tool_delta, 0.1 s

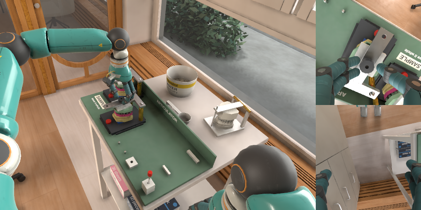R 145 472 161, 0 100 0, -41 0 91, 126, tips 0 -75 146, 12 74 147, -12 74 147. L -100 561 692, 1 100 0, -84 0 53, 28, tips 0 23 145, 12 -22 147, -12 -22 146. Camera 1553, 5 65 76, 100 -7 0

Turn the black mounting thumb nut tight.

R500500500 L501500500500500444492t500497500i500504500m500504500
